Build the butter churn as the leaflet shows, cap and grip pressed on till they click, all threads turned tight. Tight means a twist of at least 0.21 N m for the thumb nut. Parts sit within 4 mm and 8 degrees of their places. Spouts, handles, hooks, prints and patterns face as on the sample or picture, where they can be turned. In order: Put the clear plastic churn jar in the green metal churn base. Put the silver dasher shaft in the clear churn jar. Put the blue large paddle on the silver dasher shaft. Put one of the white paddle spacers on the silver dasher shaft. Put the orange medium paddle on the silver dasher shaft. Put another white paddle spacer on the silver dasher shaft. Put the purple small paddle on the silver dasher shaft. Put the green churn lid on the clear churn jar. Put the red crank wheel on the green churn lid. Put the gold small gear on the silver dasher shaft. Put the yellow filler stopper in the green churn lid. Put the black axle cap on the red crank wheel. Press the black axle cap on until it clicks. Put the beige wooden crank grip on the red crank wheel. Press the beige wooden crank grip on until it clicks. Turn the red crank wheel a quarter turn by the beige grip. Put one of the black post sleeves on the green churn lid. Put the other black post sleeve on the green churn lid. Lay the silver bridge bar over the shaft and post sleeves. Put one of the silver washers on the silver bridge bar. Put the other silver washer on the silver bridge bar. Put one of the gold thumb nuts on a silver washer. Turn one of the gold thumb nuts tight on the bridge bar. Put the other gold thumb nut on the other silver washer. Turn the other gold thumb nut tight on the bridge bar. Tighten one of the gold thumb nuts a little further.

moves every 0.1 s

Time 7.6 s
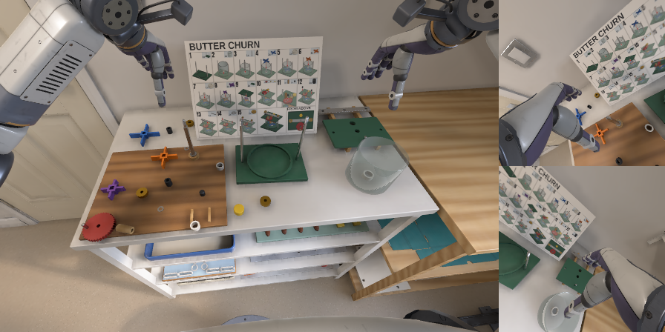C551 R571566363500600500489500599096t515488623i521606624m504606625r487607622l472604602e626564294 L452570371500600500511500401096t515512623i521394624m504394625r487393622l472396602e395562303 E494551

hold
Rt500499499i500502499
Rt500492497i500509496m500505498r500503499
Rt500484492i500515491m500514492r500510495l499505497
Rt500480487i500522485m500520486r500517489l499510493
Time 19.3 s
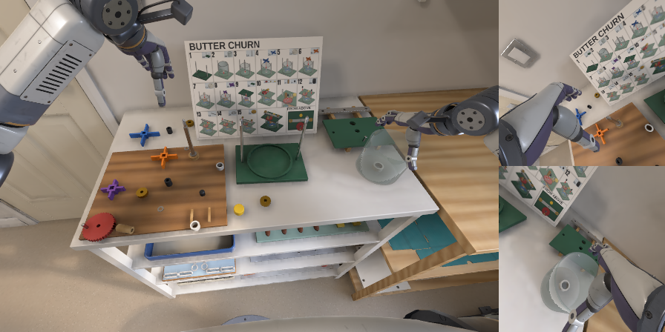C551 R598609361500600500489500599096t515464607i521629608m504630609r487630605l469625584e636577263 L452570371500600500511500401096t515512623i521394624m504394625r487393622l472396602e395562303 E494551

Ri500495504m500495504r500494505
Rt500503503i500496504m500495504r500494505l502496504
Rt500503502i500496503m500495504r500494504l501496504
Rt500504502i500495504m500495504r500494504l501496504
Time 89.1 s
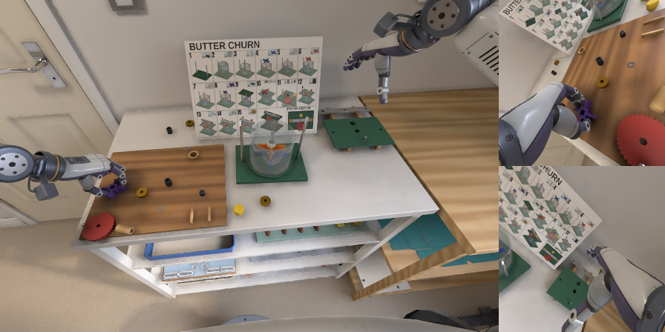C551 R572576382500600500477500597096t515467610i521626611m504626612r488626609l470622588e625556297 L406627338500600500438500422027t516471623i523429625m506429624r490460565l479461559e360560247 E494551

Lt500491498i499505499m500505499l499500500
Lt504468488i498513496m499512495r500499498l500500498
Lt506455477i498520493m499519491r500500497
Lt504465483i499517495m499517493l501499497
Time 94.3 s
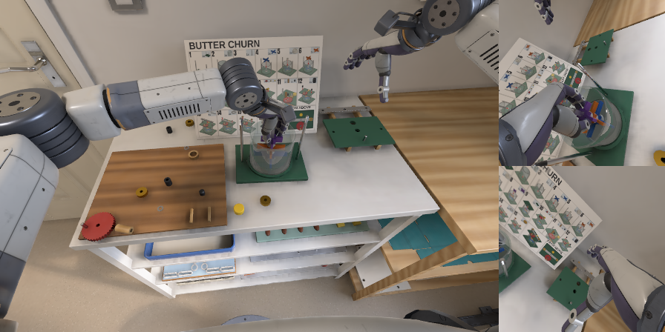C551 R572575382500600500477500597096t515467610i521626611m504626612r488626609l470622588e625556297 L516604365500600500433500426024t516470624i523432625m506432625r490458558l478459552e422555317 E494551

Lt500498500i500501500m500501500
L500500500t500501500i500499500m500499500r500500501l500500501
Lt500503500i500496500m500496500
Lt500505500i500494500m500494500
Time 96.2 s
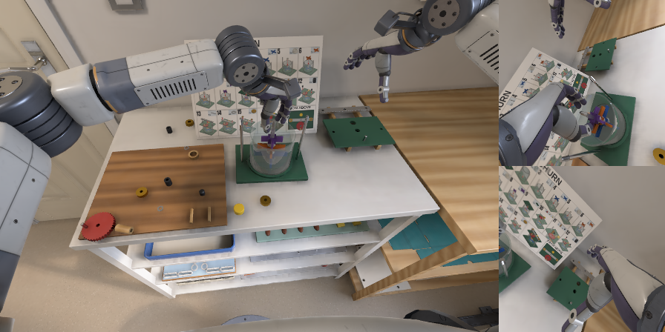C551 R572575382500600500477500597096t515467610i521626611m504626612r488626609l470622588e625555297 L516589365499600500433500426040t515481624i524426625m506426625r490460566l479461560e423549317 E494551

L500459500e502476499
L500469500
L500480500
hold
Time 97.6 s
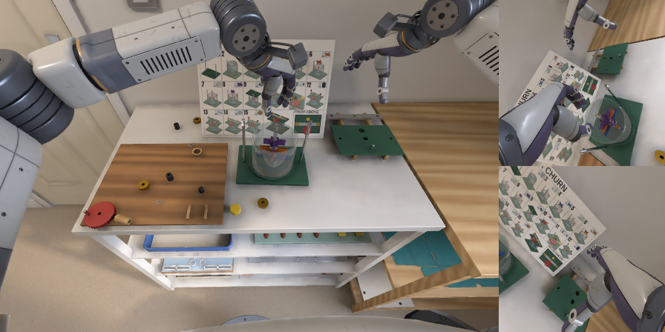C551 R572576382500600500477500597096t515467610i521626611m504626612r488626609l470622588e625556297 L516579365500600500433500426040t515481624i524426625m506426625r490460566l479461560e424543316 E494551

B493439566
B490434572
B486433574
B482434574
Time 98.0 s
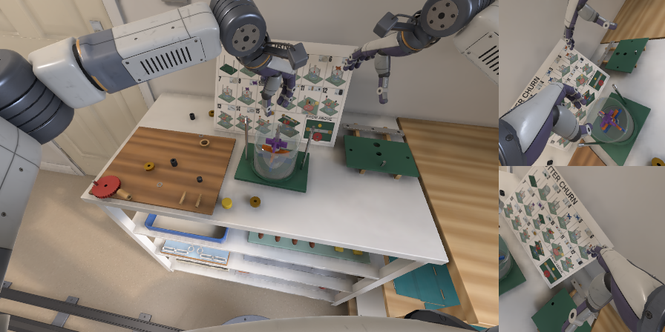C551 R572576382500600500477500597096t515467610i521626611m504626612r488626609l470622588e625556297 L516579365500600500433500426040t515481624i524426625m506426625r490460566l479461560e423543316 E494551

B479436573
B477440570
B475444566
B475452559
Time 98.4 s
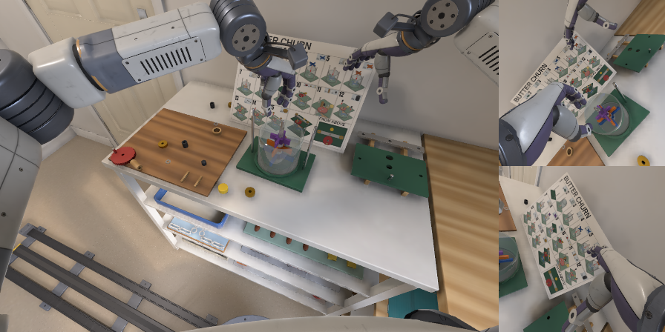C551 R572576382500600500477500597096t515467610i521626611m504626612r488626609l470622588e625556297 L516579365500600500433500426040t515481624i524426625m506426625r490460566l479461560e423543316 E494551

B477461550
B481470540
B486479529
B492489516
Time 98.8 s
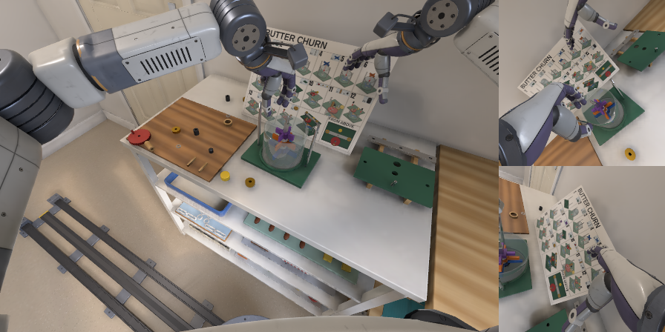C551 R572576382500600500477500597096t515467610i521626611m504626612r488626609l470622588e624556297 L516579365499600500433500426040t515481624i524426625m506426625r490460566l479461560e423543317 E494551

hold
hold
hold
hold
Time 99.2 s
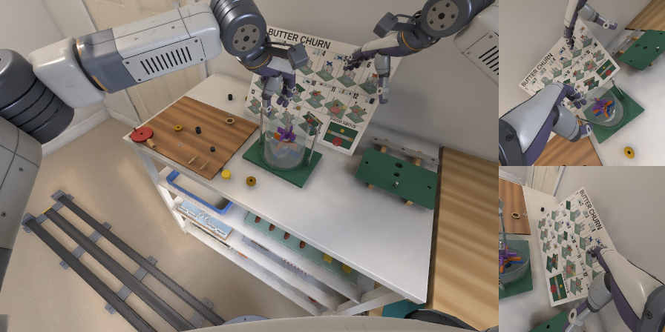C551 R572576382500600500477500597096t515467610i521626611m504626612r488626609l470622588e625556297 L516579365500600500433500426040t515481624i524426625m506426625r490460566l479461560e424543316 E494551

hold
hold
Rt500502502i500498502m500499501
Rt500507506i501493507m501495504r499485505l500496504
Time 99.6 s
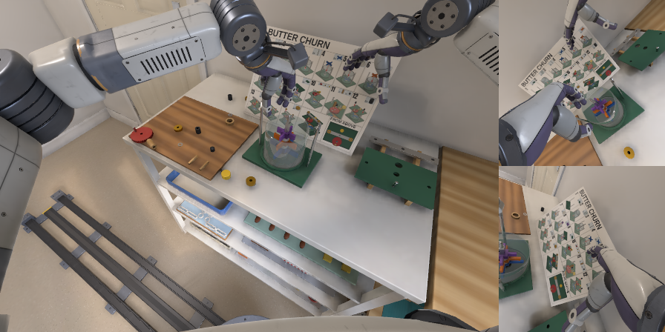C551 R572576382500600500477500597096t515468611i521625611m504626612r488626609l470622588e625556297 L516579365499600500433500426040t515481624i524426625m506426625r490460566l479461560e424543316 E494551

Rt501513509i502485511m501489508r500445503l502469518
Rt502516510i502483511m502484511r502420475l506432508
Rt501514507i502486507m502485509r503434456l508424475
Ri501493503m501490505r503469460l506450455
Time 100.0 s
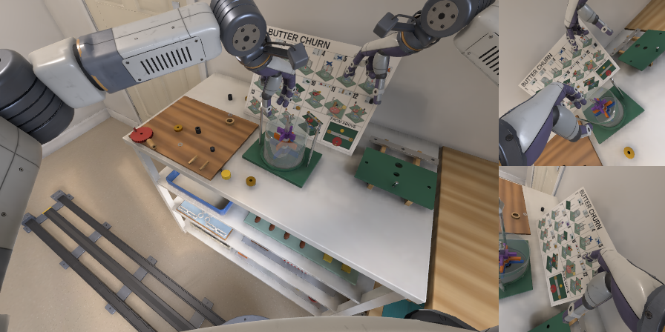C551 R572576382500600500477500597096t516484622i523608623m506611623r489547590l476554597e625556297 L516579365499600500433500426040t515481624i524426625m506426625r490460566l479461560e424543316 E494551

Rt499504502l503484466
Rl501499486
Rr500500495l500501496
Rr500500498l500500498
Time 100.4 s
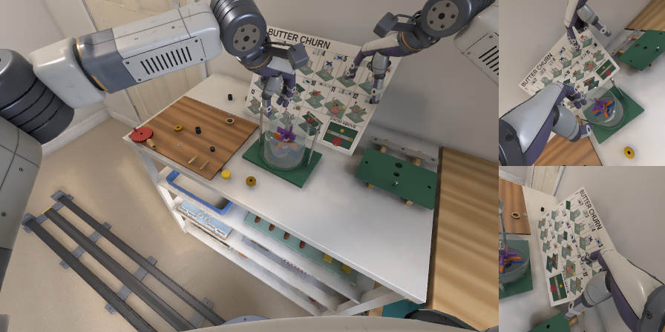C551 R572576382500600500477500597096t515488623i524604625m506606625r490540570l479539561e625556297 L516579365499600500433500426040t515481624i524426625m506426625r490460566l479461560e424543316 E494551

Rr500500498l500500499e502493498
Rr500500498l500500499e503487497
Re504482495 Le500500500
Re503481495
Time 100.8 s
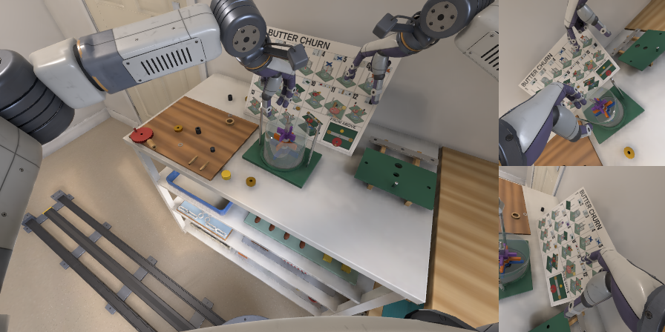C551 R572576382500600500477500597096t515488623i524604625m506606625r490540567l478539560e626552296 L516579365499600500433500426040t515481624i524426625m506426625r490460566l479461560e424543316 E494551

Re503481494
Re502481495
Re502482494
Re501481495
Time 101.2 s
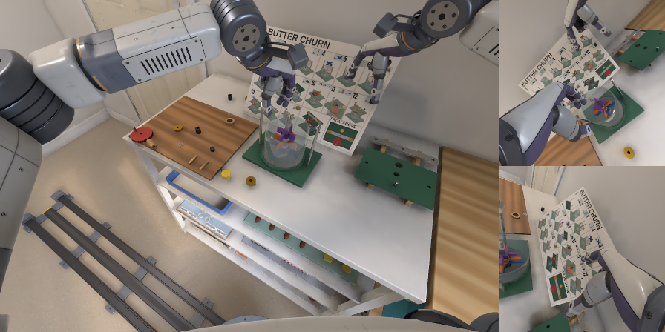C551 R572576382500600500477500597096t515488623i524604625m506606625r490540566l478539560e627544294 L516579365499600500433500426040t515481624i524426625m506426625r490460566l479461560e424543316 E494551

R500500500e500482496
Re499483497
Re498481497
Re498480496
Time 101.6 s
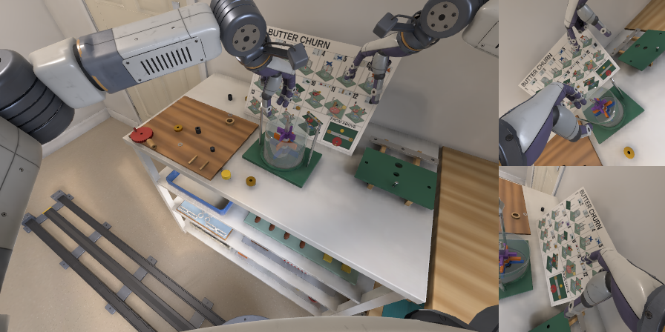C551 R572576382500600500477500597096t515488623i524604625m506606625r490540566l478539560e626537292 L516579365499600500433500426040t515481624i524426625m506426625r490460566l479461560e424543316 E494551

hold
hold
hold
hold
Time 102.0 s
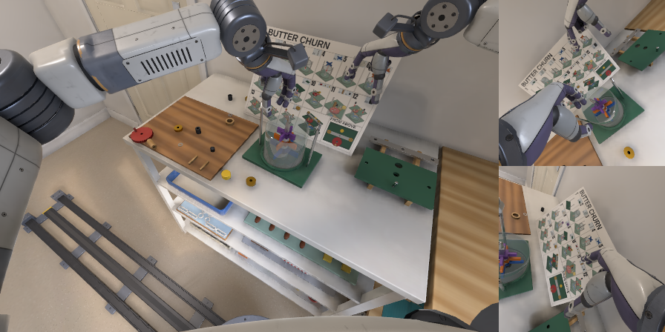C551 R572576382500600500477500597096t515488623i524604625m506606625r490540566l478539560e626534292 L516579365499600500433500426040t515481624i524426625m506426625r490460566l479461560e424543316 E494551

R503503497500495500500 L493500505500499500500
R505506494500489500500 L485499510500498500500
R510512489500480500500 L473498519500496500500
R513516486500473500500 L465497526500495500500
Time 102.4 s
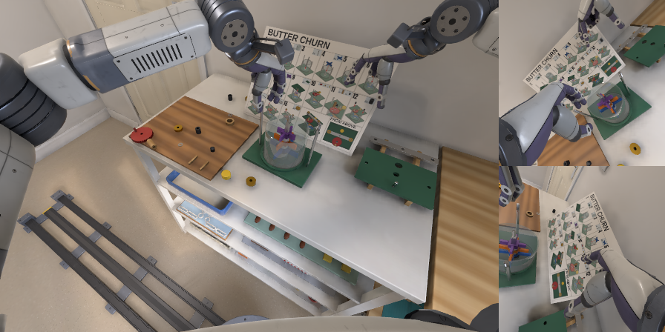C551 R574579379500600500459500591096t515488623i524604625m506606625r490540566l478539560e628537289 L509578370499600500436500424040t515481624i524426625m506426625r490460566l479461560e421543316 E494551

R517520483500467500500e511515485 L456497533500494500500
R517520482500465500500e508513489 L452496535500493500500
R517521481500464500500e506513492 L451496536500493500500
R517520481500463500500e503511497 L451496535500493500500
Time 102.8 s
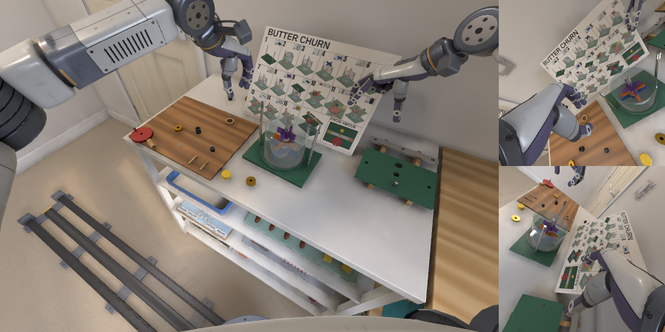C551 R581587372500600500422500563096t515488623i524604625m506606625r490540566l478539560e632542284 L490577384500600500443500418040t515481624i524426625m506426625r490460566l479461560e414544314 E494551

R517521481500463500500e501509500 L454497534500494500500
R517521482500464500500e499507503 L459497530500494500500
R517521481500464500500e498506505 L468498524501495500500
R517521481500464500500 L478498516501497500500
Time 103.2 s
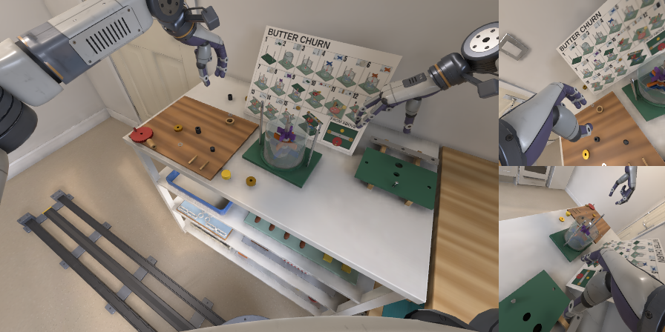C551 R588595365500600500402500518096t515488623i524604625m506606625r490540566l478539560e632546285 L476576394500600500449500414040t515481624i524426625m506426625r490460566l479461560e411545312 E494551

R517521481500463500500 L489499508
R517522481500463500500
R517522482500463500500
R517521482500464500500
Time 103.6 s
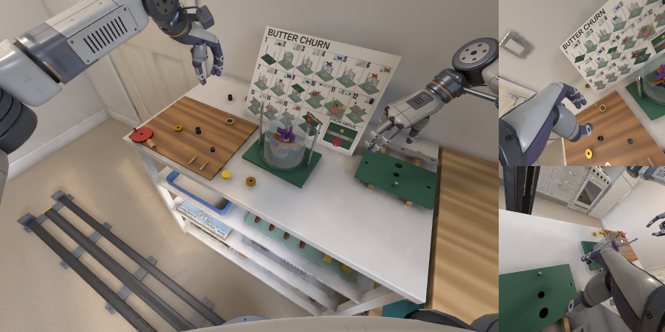C551 R594604357499600501405500468096t515488623i524604625m506606625r490540566l478539560e630548289 L474576396500600500449500414040t515481624i524426625m506426625r490460566l479461560e411545312 E494551

R517520482500464499500e493502512
R517520481500465499500e495501508
R516520482500466499500e495500508
R515519483499468500500e496503507
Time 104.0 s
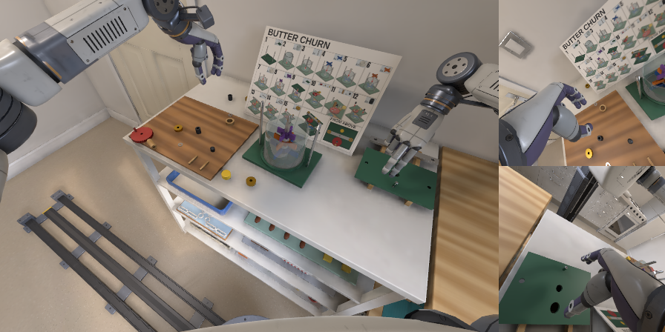C551 R600611351500600501426500433096t515488623i524604625m506606625r490540566l478539560e628549292 L474576396500600500449500414040t515481624i524426625m506426625r490460566l479461560e411545312 E494551

R512515487499475500500
R508510491500483500500
R504505496500491499500
hold
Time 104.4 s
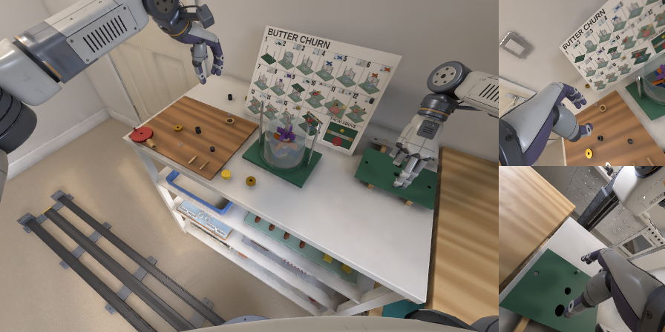C551 R604615347500600500447500415096t515488623i524604625m506606625r490540566l478539560e627550293 L474575396500600500449500414040t515481624i524426625m506426625r490460566l479461560e411545312 E494551

hold
hold
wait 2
R500508499
R499516499
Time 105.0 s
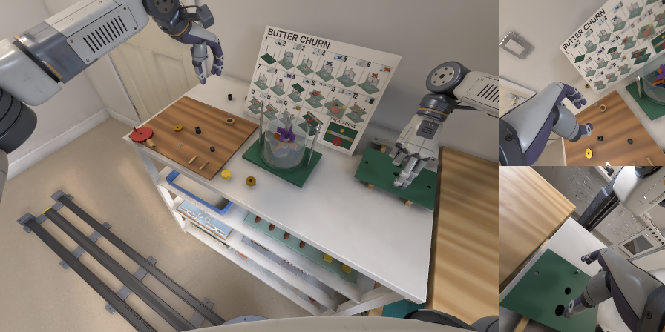C551 R604615347500600500447500415096t515488623i524604625m506606625r490540566l478539560e627550294 L474576396500600500449500414040t515481624i524426625m506426625r490460566l479461560e411545312 E494551

R499524499
R500525500
R501522500
R500515500
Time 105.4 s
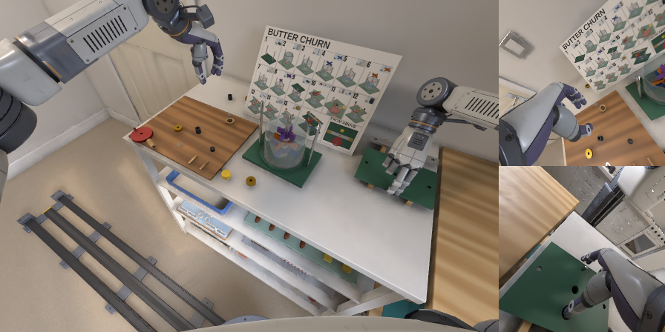C551 R604625346500600500447500415096t515488623i524604625m506606625r490540566l478539560e626553295 L474576396500600500449500414040t515481624i524426625m506426625r490460566l479461560e411545312 E494551

R500507500
hold
R500500500
Rt500505501i500499500m500494500
hold
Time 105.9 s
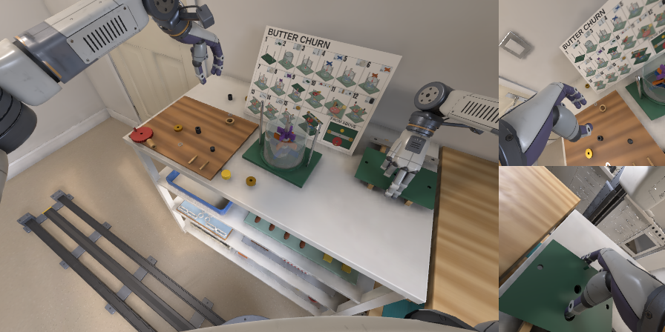C551 R604627346500600500447500415096t515488623i524604625m506605625r490540566l478539560e626554295 L474576396500600500449500414040t515481624i524426625m506426625r490460566l479461560e411545312 E494551

Rt500499500m500494500
Ri500501500m500494501
Rt500499500
Rt500505501m500499500
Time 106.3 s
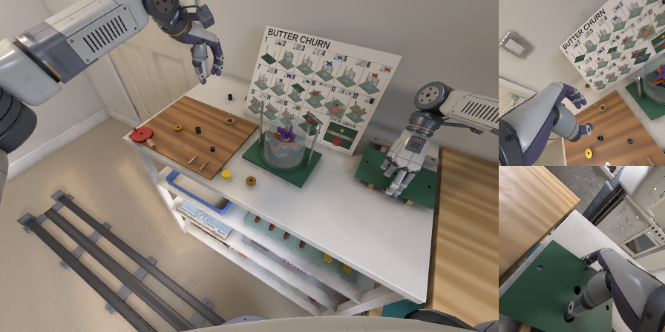C551 R604627346500600500447500415096t515487623i524603625m506599626r490540566l478539560e626554295 L474576396500600500449500414040t515481624i524426625m506426625r490460566l479461560e411545312 E494551

Rt500520504i500495501m500494500r500500499l501500499
Rt500533504i499488503m500487500r500500497l501500497
Rt501542502i499482503m500480499
Rr500500497l501500497
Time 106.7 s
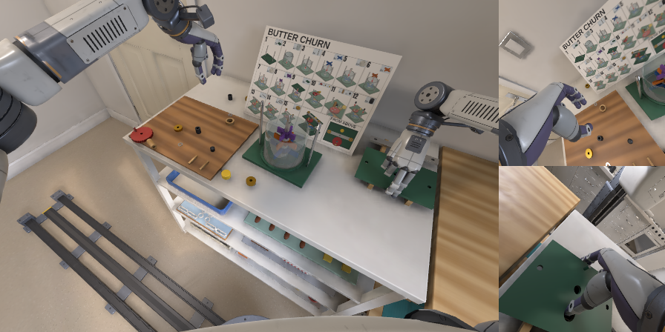C551 R604627346500600500447500415094t515491624i523601626m506598625r490540564l479539557e626554295 L474576396500600500449500414040t515481624i524426625m506426625r490460566l479461560e411545312 E494551

Rm500480499r500500497l501500497
Rr500500497
Rr500500497l500500498
Rr500500497l500500498
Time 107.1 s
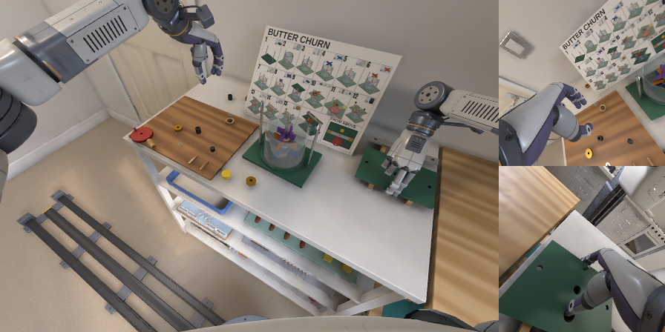C551 R604627346500600499447500415093t515490624i523600626m506598626r490540561l479539554e626554295 L474576396500600500449500414040t515481624i524426625m506426625r490460566l479461560e411545312 E494551

R500500500
R500496500r500501497l500501498
R500489500
R500481500
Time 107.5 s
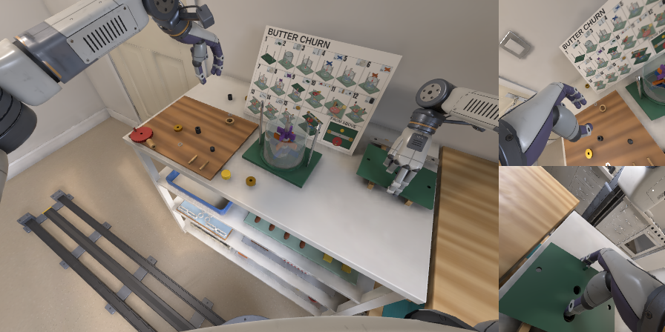C551 R604624346500600499447500415093t515490624i524599626m506598626r491541557l479540552e626553295 L474576396500600500449500414040t515481624i524426625m506426625r490460566l479461560e411545312 E494551

R500478500e503490496 Le500499500
R500479500i499486503r499501499l500501499
R500484500
hold
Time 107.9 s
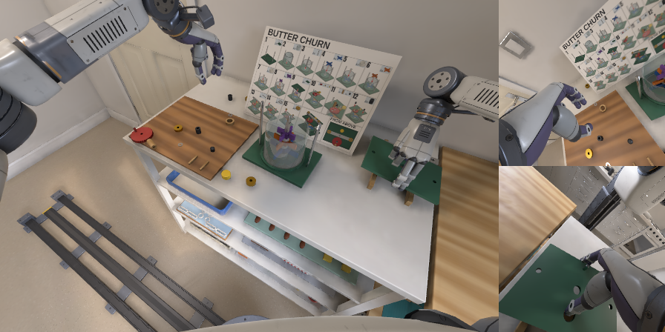C551 R604618346500600500447500415093t515491624i524599626m506598626r490541556l478541551e627551294 L474576396500600500449500414040t515481624i524426625m506426625r490460566l479461560e411545312 E494551

Rr500502499l500501500
hold
hold
hold
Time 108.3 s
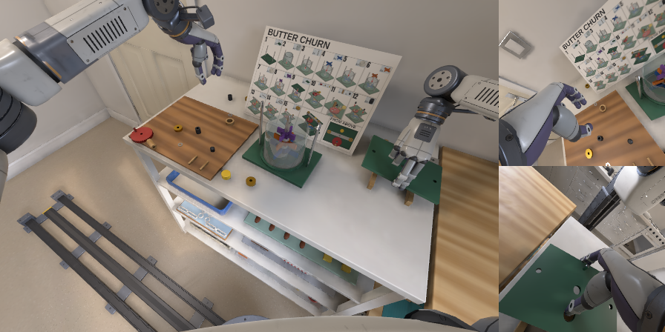C551 R604617346500600500447500415093t515491624i524599626m506598626r490543556l478542551e627551293 L474576396500600500449500414040t515481624i524426625m506426625r490460566l479461560e411545312 E494551

hold
R499499500
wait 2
R500499500501500500500
hold
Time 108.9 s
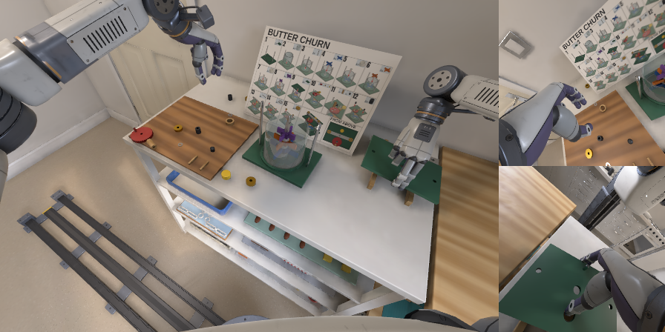C551 R604617346500600500447500415093t515491624i524599626m506598626r490543556l478542551e627551293 L474576396500600500449500414040t515481624i524426625m506426625r490460566l479461560e411545312 E494551

R500499500
R499495500
R498489500500501500500
R495479502500506500500
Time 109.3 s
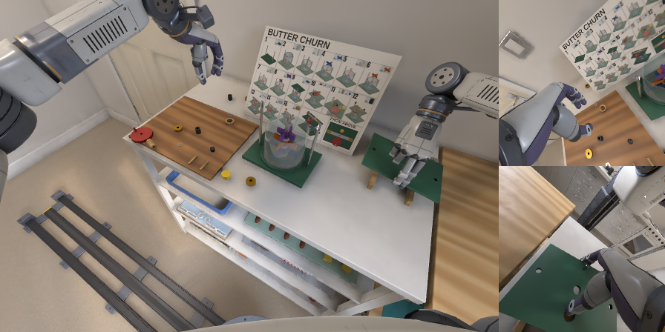C551 R603615346500600500446500416093t515491624i524599626m506598626r490543556l478542551e627550293 L474576396500600500449500414040t515481624i524426625m506426625r490460566l479461560e411545312 E494551

R489468504499514500500
R482462508499523499500
R475461510499530499500
R472465511499534499500e504490492
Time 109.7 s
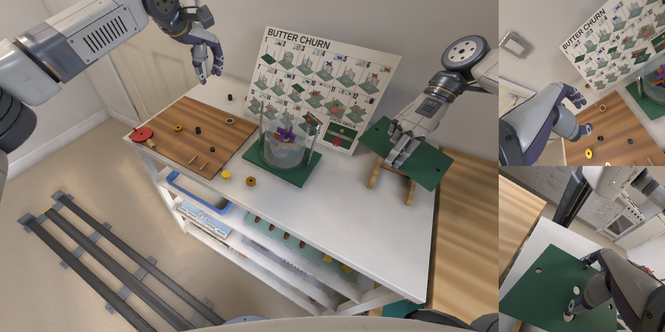C551 R596601350501600499422500438093t515491624i524599626m506598626r490543556l478542551e628548291 L474576396500600500449500414040t515481624i524426625m506426625r490460566l479461560e411545312 E494551

R471470511499535499500e505491490
R471474512499536500500e505492490
R471477512499536500500
R472480512499536500500
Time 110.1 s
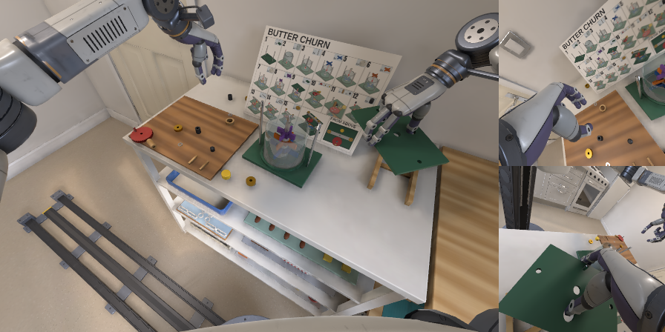C551 R586592354501600497403500476093t515491624i524599626m506598626r490543556l478542551e630544288 L474576396500600500449500414040t515481624i524426625m506426625r490460566l479461560e411545312 E494551

R471481512499536500500
R472483512499536501500t503541502
R471483512499536501500
R471484512499537501500e502492494
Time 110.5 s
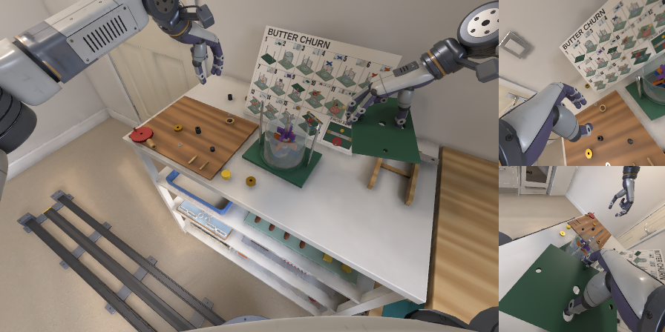C551 R573584359498600495405500531093t516491624i524600626m506598626r490543556l478542551e632543284 L474576396500600500449500414040t515481624i524426625m506426625r490460566l479461560e411544312 E494551

R471486512499536501500
R471487511499536501500
R471489511499536501500
R471489512499537501500
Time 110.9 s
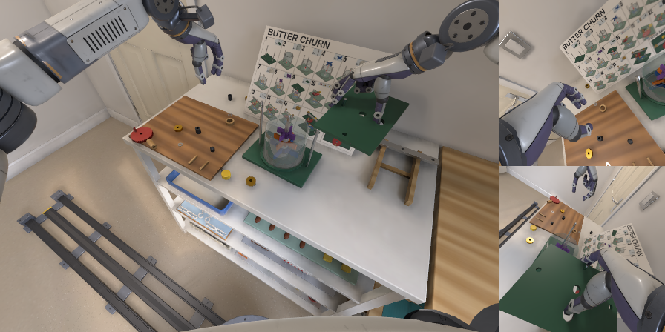C551 R561580364494600495431499572093t516491624i524600626m506598626r490543556l478542551e631540284 L474576396500600500449500414040t515481624i524426625m506426625r490460566l479461560e411545312 E494551

R471490512499536502500t500540502e490482512
R471490511499536502500e486478516
R471492511499536502500e482476520
R471493511500537502500
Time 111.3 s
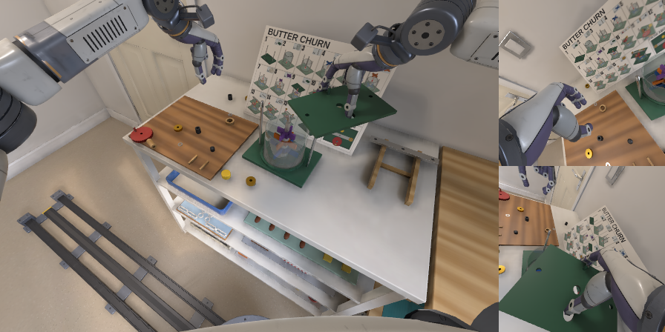C551 R550576368490600498473499596093t516491624i524600626m506598626r490543556l478542551e626532291 L474576396500600500449500414040t515481624i524426625m506426625r490460566l479461560e411544312 E494551

R471495511500536502500
R471497511500537502500
R471500511500537502500e459476533
R472503511500536502500e454478533
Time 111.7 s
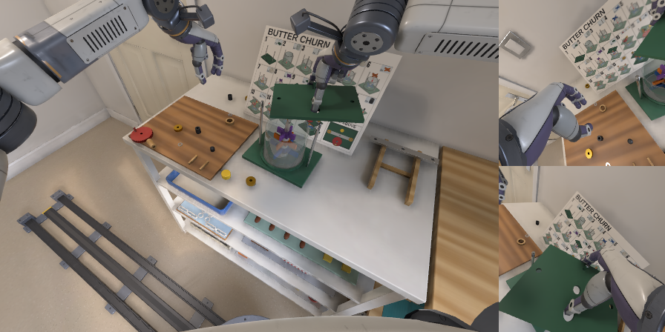C551 R540576372488599503516499599093t516491624i524600626m506598626r490543556l478542551e613523302 L474576396500600500449500414040t515481624i524426625m506426625r490460566l479461560e411544312 E494551

R472506511501534502500e452482532
R477510509501528501500e457491528
R483514506500521501500e467497521
R491512504500513501500
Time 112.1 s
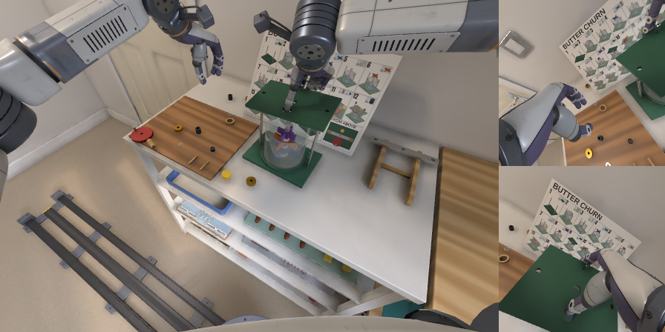C551 R531580376489599508552499585093t516491624i524600626m506598626r490543556l478542551e597519313 L474576396500600500449500414040t515481624i524426625m506426625r490460566l479461560e411544312 E494551

R496506501
R500500500500501500500
hold
hold
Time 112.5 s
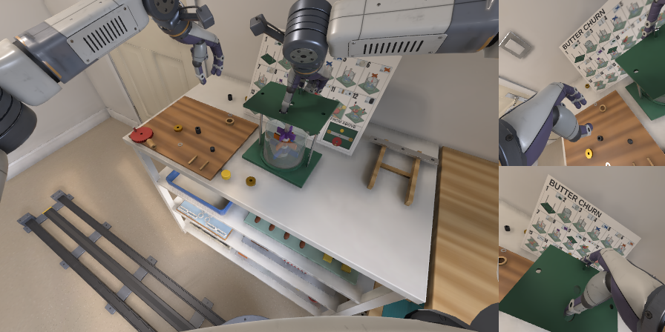C551 R529581377489599509557499582093t515491624i524600626m506598626r490543556l478542551e594519315 L474576396500600500449500414040t515481624i524426625m506426625r490460566l479461560e411545312 E494551

R500504499501500502500
R500509499502500503500
R501512499501500503500
R501510500
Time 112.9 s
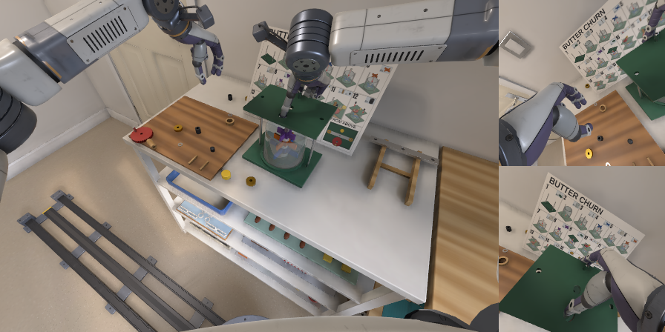C551 R529584377486598511557499582093t515491624i524600626m506598626r490543556l478542551e596521315 L474576396500600500449500414040t515481624i524426625m506426625r490460566l479461560e411545312 E494551

R500508500
R499506500
hold
hold
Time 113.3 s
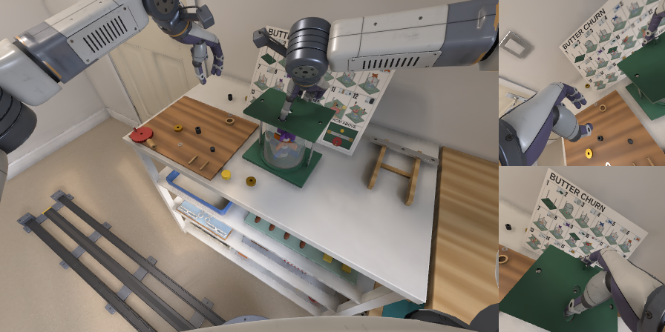C551 R529587377486598510557499582093t515491624i524600626m506598626r490543556l478542551e596522316 L474576396500600500449500414040t515481624i524426625m506426625r490460566l479461560e411545312 E494551

hold
R500505499
R500512500
R500518500
R500518500e498505503
